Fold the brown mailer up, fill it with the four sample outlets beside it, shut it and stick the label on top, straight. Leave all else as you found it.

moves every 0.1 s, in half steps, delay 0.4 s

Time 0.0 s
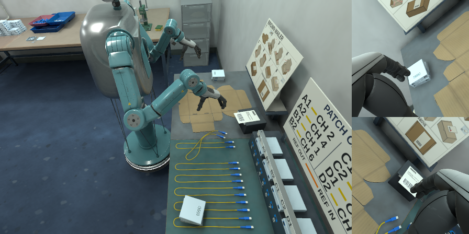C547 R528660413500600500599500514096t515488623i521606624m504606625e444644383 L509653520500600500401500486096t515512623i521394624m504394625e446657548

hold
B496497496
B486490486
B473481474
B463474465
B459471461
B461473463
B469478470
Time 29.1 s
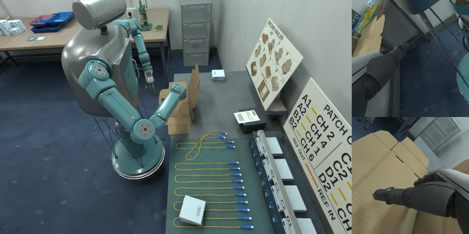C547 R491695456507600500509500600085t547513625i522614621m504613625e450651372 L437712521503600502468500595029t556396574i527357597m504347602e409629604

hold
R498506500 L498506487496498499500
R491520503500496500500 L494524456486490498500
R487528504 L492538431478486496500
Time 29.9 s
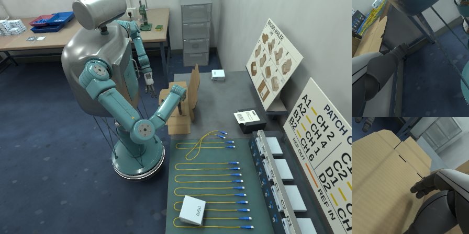C547 R490698456507600500507500600096t515488623i521606624m504606625e450652372 L436715515504600495464506593029t556396574i527357597m504347602e407634602

L544506459494498497500
Rm500501501 L537494462496498497500
Rm500502501 L523480465
L509468473m501500501
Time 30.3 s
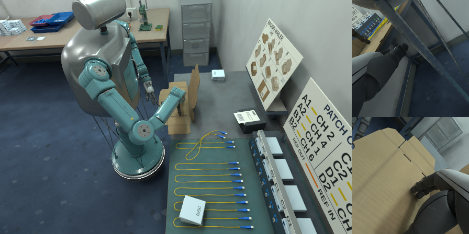C547 R489701456508600501507499600096t515487623i521606624m504606625e448653372 L438722500509598483455520587029t556396574i527357597m504347602e399651592

Rt500502500 L499462484
L495458495498502500500m500499499
Rm500503501 L498456500
Rt500502501 L508456501500502500500m498499498
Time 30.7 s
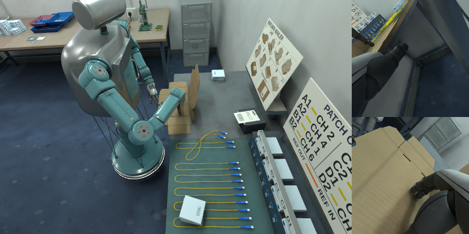C547 R490701456508600502507498600096t515487623i521606624m504605625e448654372 L444720492510598481455522586028t556396574i527357597m504348603e403658586

L518458501500504500500
L528460503498506500500m497496496
L534464504498506500500m497495494
Rm501503501 L538472503498506502500m497495494
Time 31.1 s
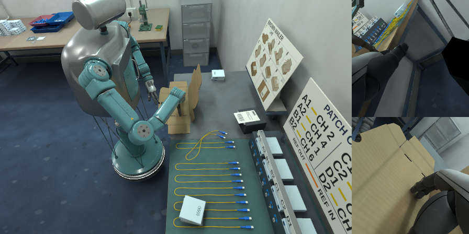C547 R490700456508600502507498600096t515487622i521606624m504606625e448653372 L444711491510598481456522587027t556396574i527357597m506350606e404656588

Rt501502501 L542478504498506502500m497496495
Rm501503501 L546484504498504500500m497494493
R498518498495498503500 L548490503
L549498501498500500500m495493492
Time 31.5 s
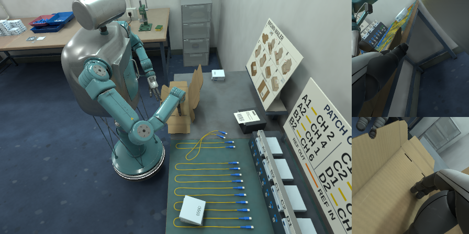C547 R490700456509600501507498600096t515488623i521606624m504606625e448653372 L449705492509598481460521589027t556396574i527357597m506350605e410654590

Rm501503500 L547506500m494493491
L542514502m493494492
L536520502m492498496
Rm502502500 L528520503m492500499
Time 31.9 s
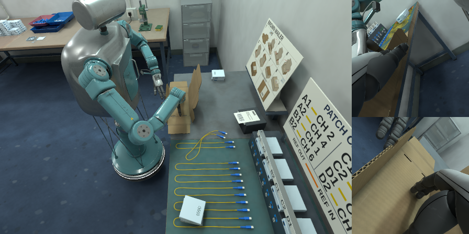C547 R490700456509600502507498600096t516489623i521606624m503607626e448654372 L457703492508598480463522590028t556396574i527357597m508349605e418652591

R496514499 L518512503m491500499
Rt500500499 Lm491500499
Lm491497495
L499500506m492501499
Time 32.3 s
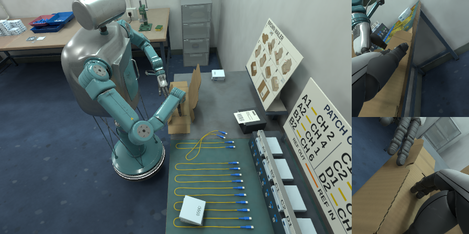C547 R490701456508600502507498600096t515489623i521606624m503607626e448654372 L464705492509597479464523590030t556396574i527357597m507345600e424653589

Rm503501500 L483490505m492498494
L467482504m494501498
Rt500502501 L459484503m495500496
Rt500503501 L461492501m497501498
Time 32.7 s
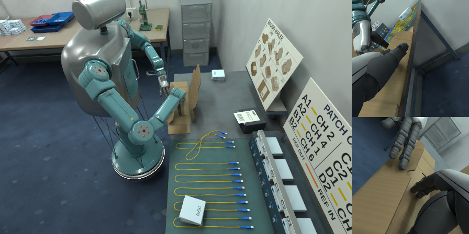C547 R490701456509600502507498600096t515488623i521606624m503607625e448654372 L465705492509597479464523590030t556396574i527357597m504345601e424653589

Rt500504501 L471500501m497498497
Rt500505501 L478502500500496500500m498499499
Rt500506501m503500500 L480504498m499499500
Rm503499501 L481504505m499500501
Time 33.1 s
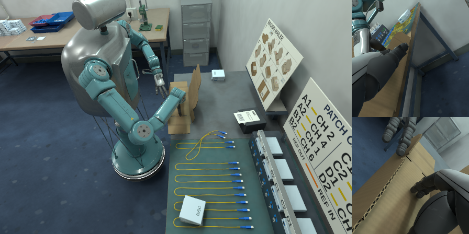C547 R490701456508600502507498600096t515488622i521606624m504607625e448654372 L458702492509597479463523590029t556396574i527357597m500345598e420652590

Rt500504501 L476504520502500502500m500500502
Rt500503500 L474500540502502502500m501501502
Rm503498501 L480490564502506502500m505502504
Rm503498501 L488486567502508500500m506502504
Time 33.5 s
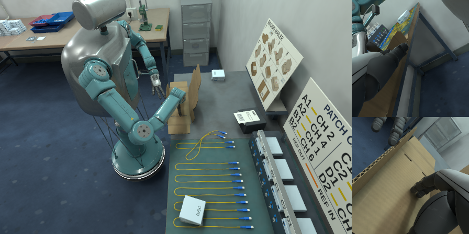C547 R490701456508600501507498600096t515490623i521606624m504608624e448653372 L453703492509597479462523590030t556396574i527357597m498344597e415652591

Rm503497502 L495492540
Rm502496502 L498498512
hold
Rm501495502
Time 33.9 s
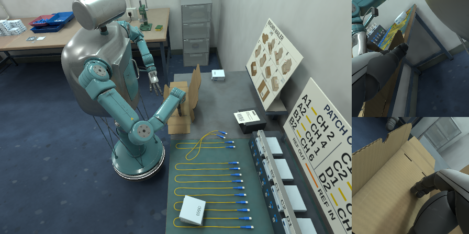C547 R490701456508600501507498600096t516490622i521606624m505609625e448654372 L448701504508598480465521591029t556396574i527357597m502345600e413638600

hold
hold
Rm501494501 L502502500
hold
hold
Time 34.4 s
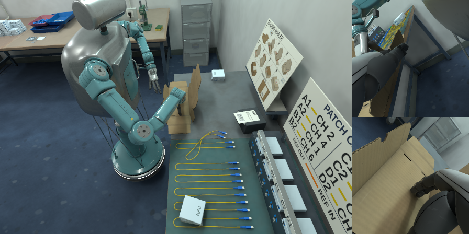C547 R490701456508600502507498600096t516489622i521606624m505608625e448654372 L447701505508598481465521591029t556396574i527357597m504346602e413636601

Rm501493501 L502500500
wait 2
Rm501492502
hold
Lt509506503i499504504m500502502
Rm501491502 Lt522529519i497510511m500511510
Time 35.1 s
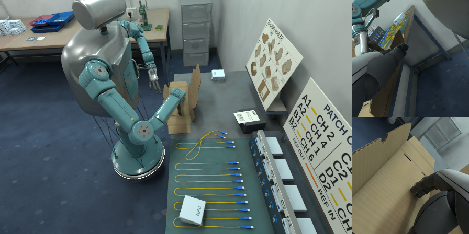C547 R490701456508600502506498600096t515489622i521606624m504608625e448654372 L448701505508598481465521591029t556396574i527357597m504346602e413636601

Lt516559537i496524521m500526518
Lt486584546i495532522m500538519
Lt444587535m500536513
Rm501490502 Lt447563516i498516508
hold
Lt488516497
